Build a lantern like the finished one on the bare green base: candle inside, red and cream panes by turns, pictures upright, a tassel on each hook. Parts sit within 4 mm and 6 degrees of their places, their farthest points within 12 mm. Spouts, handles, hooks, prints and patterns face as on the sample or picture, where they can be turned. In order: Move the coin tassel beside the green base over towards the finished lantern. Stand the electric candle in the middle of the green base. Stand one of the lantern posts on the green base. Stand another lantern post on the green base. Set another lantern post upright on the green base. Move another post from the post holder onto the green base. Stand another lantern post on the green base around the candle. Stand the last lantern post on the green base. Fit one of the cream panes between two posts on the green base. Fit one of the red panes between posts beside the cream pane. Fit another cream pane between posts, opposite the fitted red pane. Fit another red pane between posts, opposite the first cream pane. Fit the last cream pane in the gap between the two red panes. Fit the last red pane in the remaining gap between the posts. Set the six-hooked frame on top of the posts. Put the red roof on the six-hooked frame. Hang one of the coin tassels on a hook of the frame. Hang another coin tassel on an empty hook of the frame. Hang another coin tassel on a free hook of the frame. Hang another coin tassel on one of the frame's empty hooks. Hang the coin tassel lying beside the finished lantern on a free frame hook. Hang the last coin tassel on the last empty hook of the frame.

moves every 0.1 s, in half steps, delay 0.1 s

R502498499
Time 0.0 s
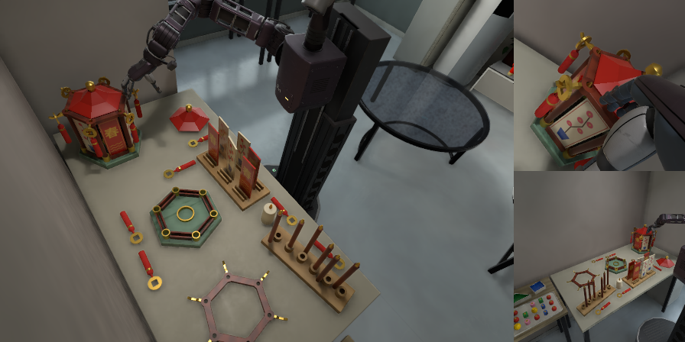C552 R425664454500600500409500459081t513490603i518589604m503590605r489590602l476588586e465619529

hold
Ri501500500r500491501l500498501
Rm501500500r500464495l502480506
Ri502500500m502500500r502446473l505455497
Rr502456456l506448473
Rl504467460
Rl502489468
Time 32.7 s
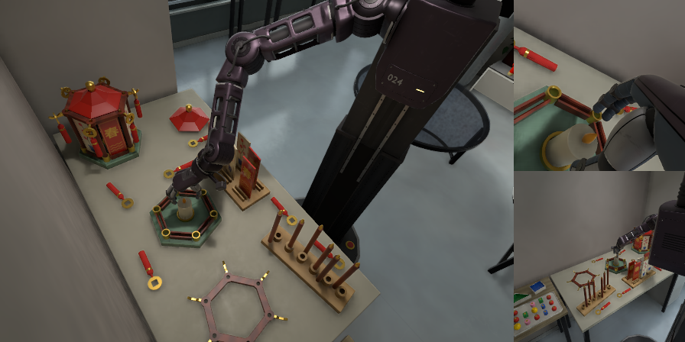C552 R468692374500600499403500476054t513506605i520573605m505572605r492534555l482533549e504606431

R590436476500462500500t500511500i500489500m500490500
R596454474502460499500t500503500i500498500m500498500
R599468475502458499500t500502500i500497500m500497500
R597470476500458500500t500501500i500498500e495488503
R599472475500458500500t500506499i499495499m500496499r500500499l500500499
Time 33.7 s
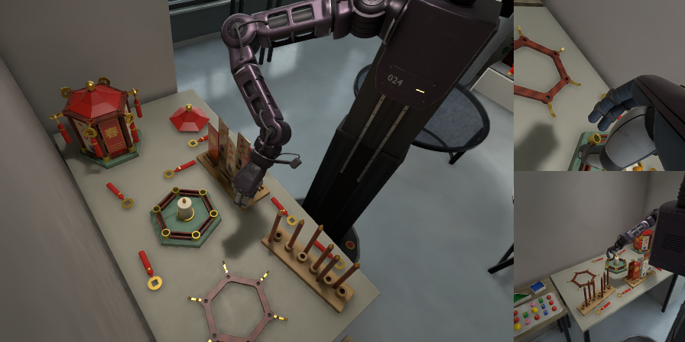C552 R515670361500600500442500419024t513521605i520558605m505557605r492534556l482533550e501597436

R596472474500460500500
R590476476500462500500
R564492484502474499500
R538508492502486499500
R515512497
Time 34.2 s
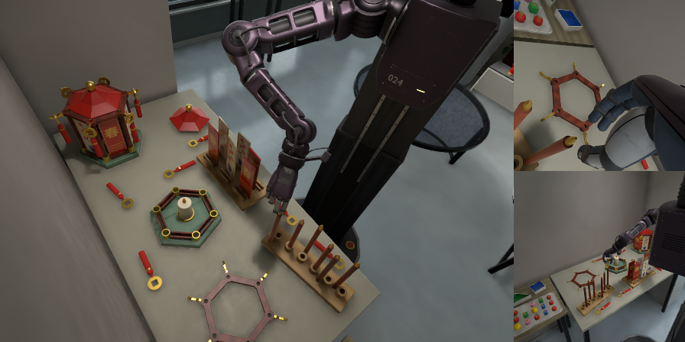C552 R534665356500600500467500406024t513521605i520558605m505557605r492534556l482533550e501598428

R506506498500498500500
hold
hold
R503510501
R501522502
R501538502
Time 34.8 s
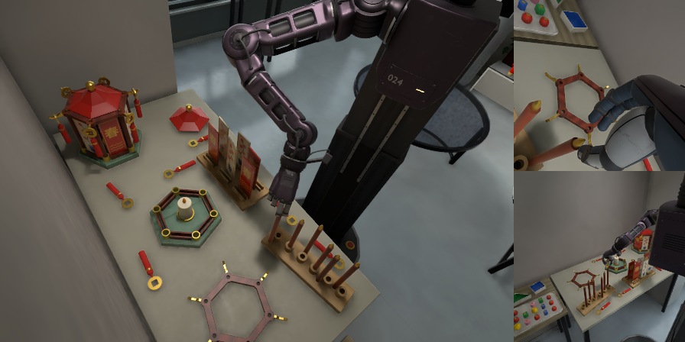C552 R535667356500600501469501405024t513521605i520558605m505557605r492534556l482533550e502599427

R502546499497498499500
R502542499
R502530499t500505500i500495500m500495500
R503518501e502504496
R503508501t500505500i500495500m500495500
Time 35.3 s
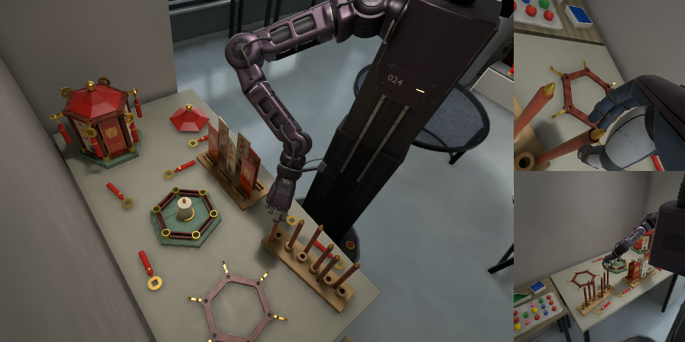C552 R535676356500600500470500405024t513521605i520558605m505557605r492534556l482533550e504604427

R502502499t500505500i500495500m500495500
Rt500505500i500495500m500495500
Rt500505500i500495500m500495500
Rt499500500i500495500m500500499
Rt500504499i500499500m500498499
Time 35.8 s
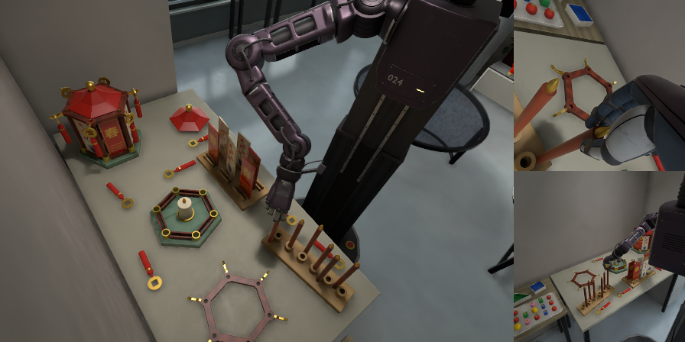C552 R535678356500600500470500405009t513528605i520549606m505550606r492534556l482533550e504604426

Rt500509497i499498499m500496498r500500498l500500499
Rt501514496i499497498m500494498l500500498
Rt501510497m500495498r500500497l501500498
Rl501500498
Rr500500498l501500498
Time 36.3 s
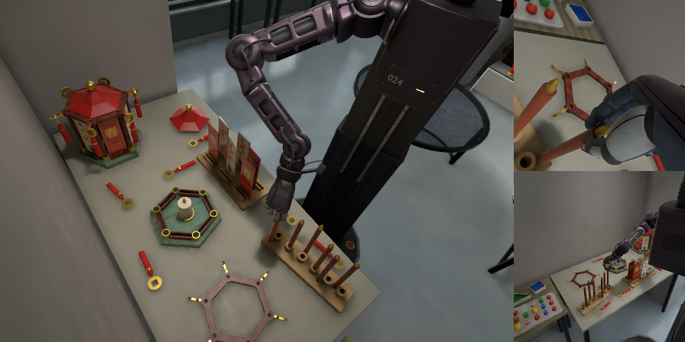C552 R535678356500600500470500405008t513529605i520549605m506550605r492534554l482533549e504604426

Rr500500498l500500498
hold
Rr500500498l500500498
hold
Rr500500498l500501498
R500492500
R500480500500502500500
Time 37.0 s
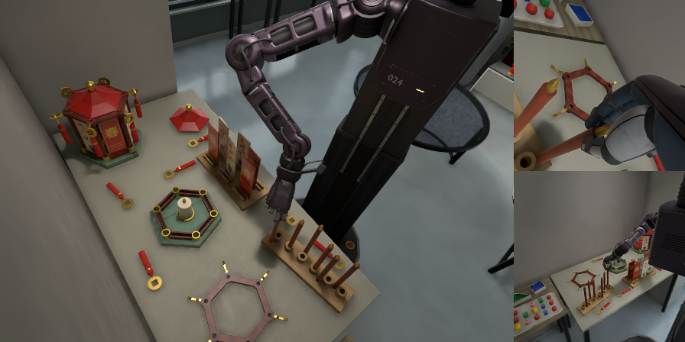C552 R535678356500600500470500405008t513529605i520549605m506550606r492533550l482533545e504604426

R484464498500506500500r500501499l500501499
R459452496500514500500
R426454494500524500500
R402464494500532500500
R388474498500536500500r499501499
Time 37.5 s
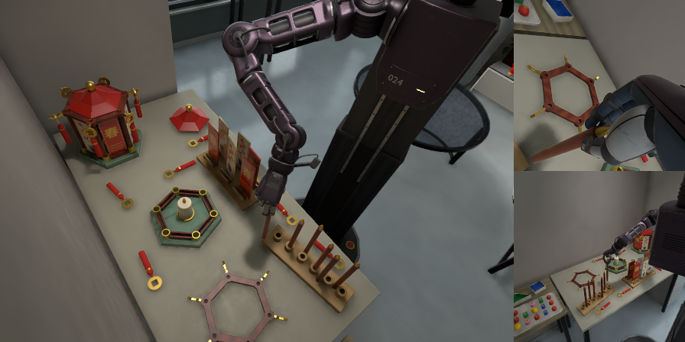C552 R525668355500600499459500409008t513529605i520549605m506550606r492534549l482535544e502599429

R386476502500536500500e489468519
R385476505501536502500e489466519
R386476509501538502500
R387478515501538502500
R386476521500538500500
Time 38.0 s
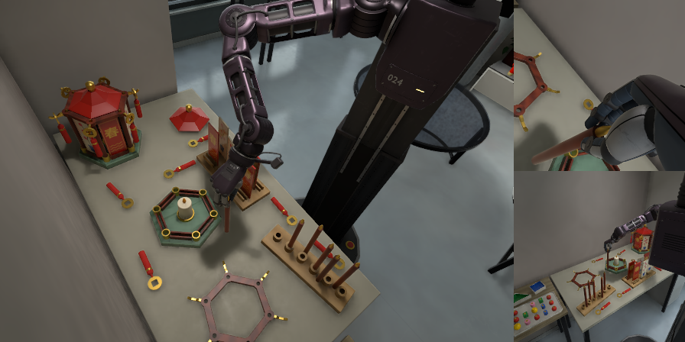C552 R499663356500600500435500424008t513529605i520549605m506550606r491535548l482535543e499591434

R388476527500538500500
R390476530501538502500
R394476535501538502500e496482505
R393476538499538503500
R398482542498536501500
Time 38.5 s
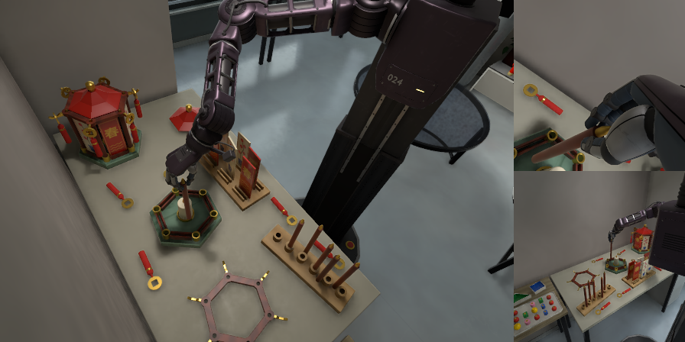C552 R468657364501600500412501452008t513529605i520549605m506550606r491535548l482535543e498588437

R399490546500536500500
R414506544501530502500t500510497i499495499m499494498r500501499
R434526535501524502500t500511496i499494498m499493497
R460544522501516502500t500512496l500501499
R477552513501510502500
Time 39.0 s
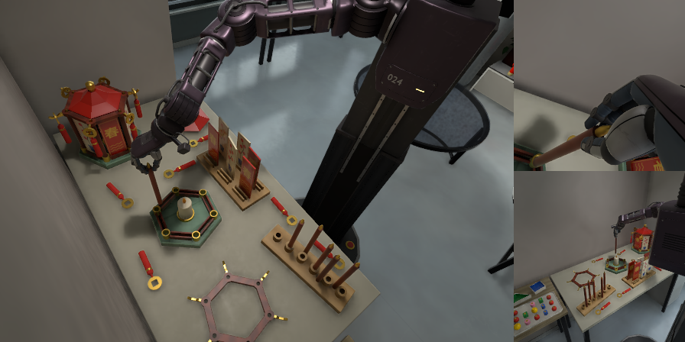C552 R447658374501600500403501475007t513529605i520549605m505549606r491536547l482535543e498588436

R491552508
R498544504
R501528502498500501500t500508498i499497499m500495498
R503512501
hold
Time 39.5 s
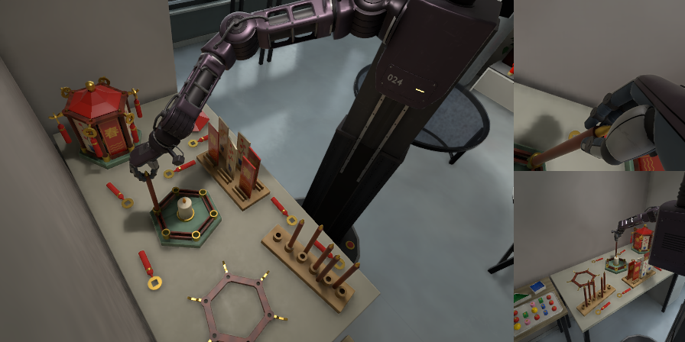C552 R444670375500600500402500479007t513529605i520548605m505549605r491536547l481536543e500594431

Rt500509497
hold
hold
hold
R504498502e497494495
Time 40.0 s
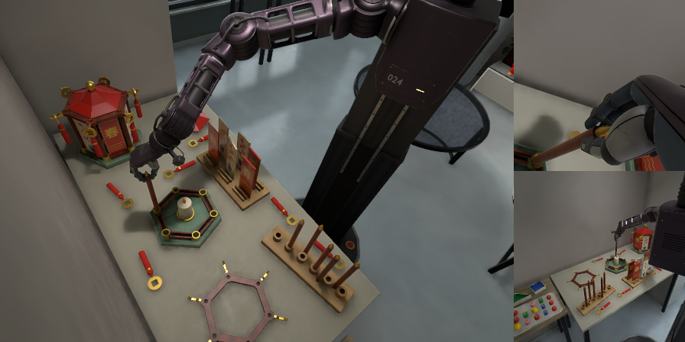C552 R444670375500600500402500479007t513529605i520549605m505549605r491536547l481536543e500595431

hold
hold
hold
hold
R503498501502500503500
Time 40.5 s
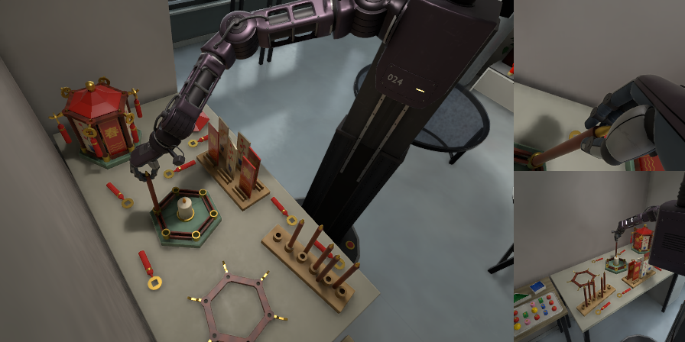C552 R444670376500600500402500479007t513529605i520549605m505549605r491536547l481536543e500594431

R503500501
R502504499502500503500
R503506501
R503506501
R503506501
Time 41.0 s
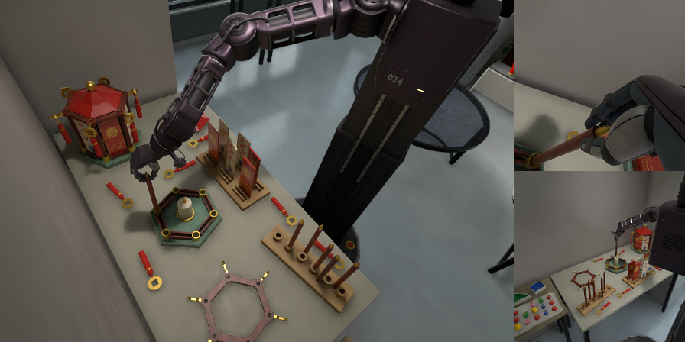C552 R443671376498600501402499479007t513529605i520549605m505549605r491536547l481536543e500594430

R503506501
R503508501
Rt499510497i499495498
Rt500511496i499494498m500494498
Rt500512496
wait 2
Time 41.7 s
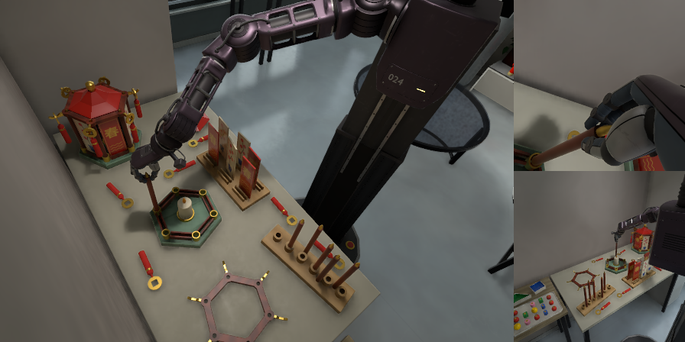C552 R443672376498600501402498479007t513529604i520548605m505549605r491536547l481536543e500595429

R504508499t500516494i498493497m500492496
R504510499t500517494i498492497m500491496
R504514499501500502500
R503516501
R503520501500500500500
R503522501
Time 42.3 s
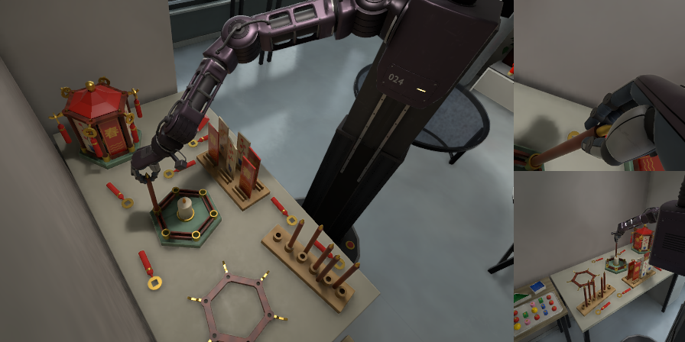C552 R443672376497600501402497479006t513529604i520547605m505549605r491536547l481536543e501596429

R503524501
R503526501
R503530501t502518493
R503532501
R503534501
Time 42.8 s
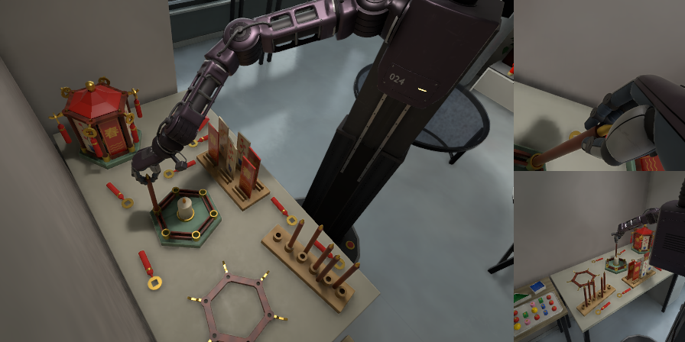C552 R444674376497600500402497479006t513530604i520547605m505549605r491536547l481536543e501597428

R502534499
R503532498
R504532499
hold
hold
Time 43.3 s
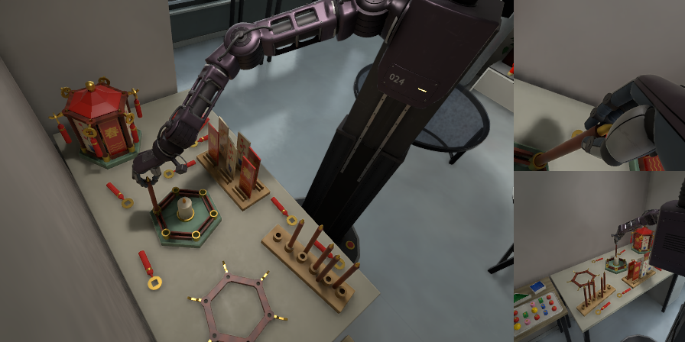C552 R444677376497600500402497479006t513530604i520547605m505549605r491536547l481536543e502599426

hold
R503516501t501513495i499495498m499493497
R504510499t500505499i499498499m500498499
R503504501t500499500i500501500m500501500
R502498499t500497500i500503500m501503500
Rt500495500i500505500m500505500
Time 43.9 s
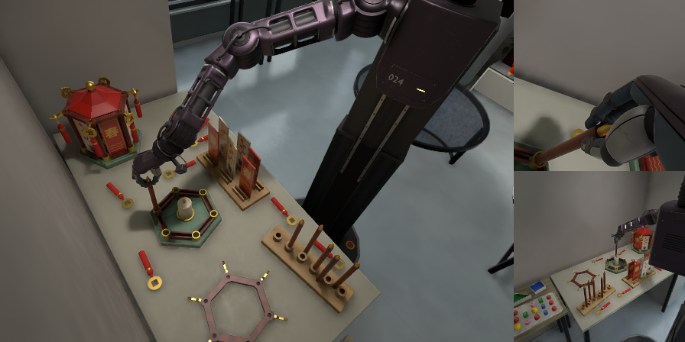C552 R444677376497600500402497479008t513529604i520549605m505550605r491536547l481536543e502598427

R504498499t500492500i500509500m500508500r500499504l500499503
Rt500492500r500499503l501498504
Rt500496500r500498506l500499503
Rm500501500r500500503l501499504
R503492501r500500503
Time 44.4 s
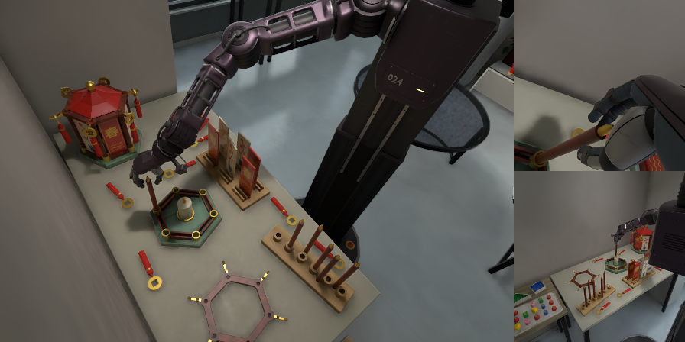C552 R444677376498600501402498479026t513520604i520558605m505558605r491534552l482534546e502598428

R503480501r500500502l501499502
R504458499l500500501
R511432498500498500500r500500501l500500501
R524416496500492500500r500500501l500500501
R545414492500486500500
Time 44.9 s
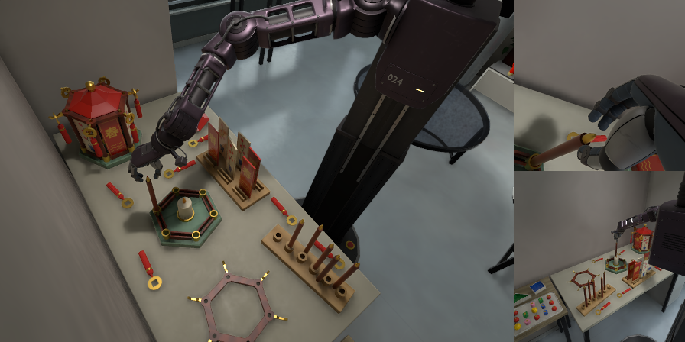C552 R445667375497600501402498479025t513520604i520558605m505558605r491534554l482533549e500594431

R570426486500478500500e490456550
R593450481502470499500e495466542
R609476475502464499500e499482534
R615496473501462497500e501496519
R615508473501462497500
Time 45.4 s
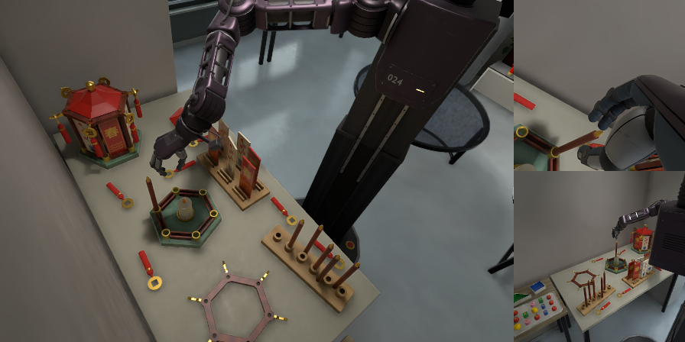C552 R464654371497600500410497457025t513520604i520558605m505558605r491534555l482533550e498585442

R615512473501462497500
R615514473501462497500
R615512473499460498500
R613512475499460498500
R613512475502460499500e500510476
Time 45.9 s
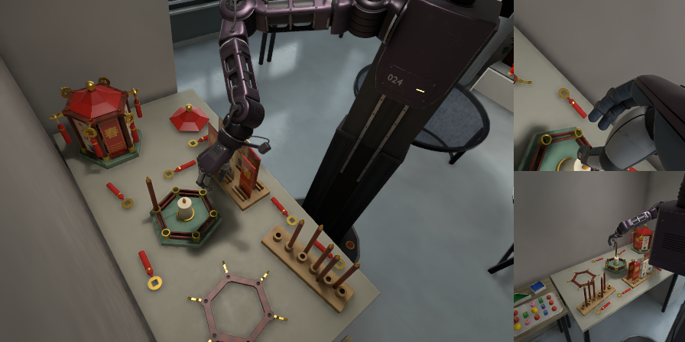C552 R492657364498600500429498430025t513520604i520558605m505558605r491534555l482533550e499587443

R615512473502460499500e500512468
R614512472502462499500e501516466
R615512473501462497500e505522461
R613512475499462498500e507522457
R615512473499462498500
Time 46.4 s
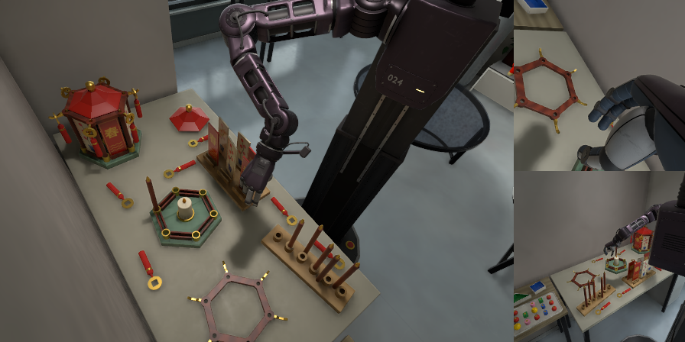C552 R517660358499600500453500412025t513520604i520558605m505558605r491534555l482533550e499591435

R613512475500462500500
R609512475502464499500
R603512477501466497500e519522442
R580514482499474498500
R548520489500486500500
